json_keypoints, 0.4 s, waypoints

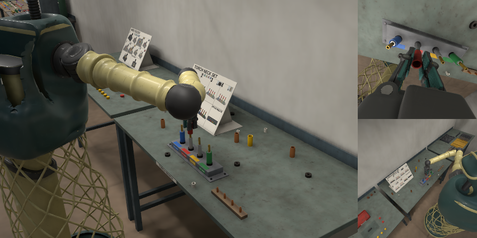R 428 -472 168, 0 0 -100, -40 -92 0, 22. Base. Camera -858 -1429 957, 71 56 -43, 60 -80 -5
{"arm": {"points": [428.1, -471.9, 288.1, 436.4, -452.8, 168.1, 419.5, -491.4, 168.1]}, "base": [0.0, 0.0, 0.000]}

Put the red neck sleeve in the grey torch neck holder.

{"arm": {"points": [427.5, -471.5, 277.5, 434.1, -456.2, 157.6, 421.0, -486.3, 157.5]}, "base": [0.2, 0.0, 0.000]}
